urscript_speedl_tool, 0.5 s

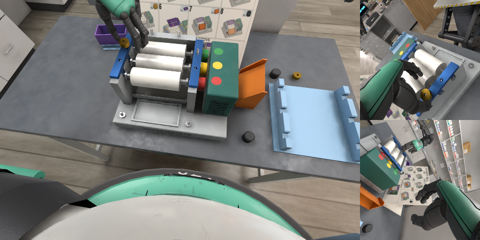R 334 174 320, -13 87 49, -93 -27 24, 33, tips 15 23 125, 23 71 125, 6 71 125, -10 40 66, -22 39 60. L -142 291 362, 0 100 -1, -88 1 48, 60, tips 15 -9 124, 24 -84 126, 6 -84 125, -10 -40 66, -21 -39 59. Base. Head 9 60. Camera 1297, -1 91 41, 100 2 0

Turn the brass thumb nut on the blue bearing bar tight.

speedl(in_tool([0.000, 0.000, 0.000, 0.00, 0.00, 0.00]), a=5) # right
rq_move(167) # right
set_thumb([0.000, 0.000, 0.000]) # right
set_index([0.000, 0.000, 0.000]) # right
set_middle([0.000, 0.000, 0.000]) # right
set_ring([0.000, 0.000, 0.000]) # right
set_little([0.000, 0.000, 0.000]) # right
speedl(in_tool([-0.029, -0.061, 0.000, 0.00, 0.00, 0.00]), a=5) # left
rq_move(121) # left
set_thumb([0.000, 0.000, 0.000]) # left
set_index([0.000, 0.000, 0.000]) # left
set_middle([0.000, 0.000, 0.000]) # left
set_ring([0.000, 0.000, 0.000]) # left
set_little([0.000, 0.000, 0.000]) # left
set_base([0.000, 0.000, 0.000])
set_head([0.00, 0.00])
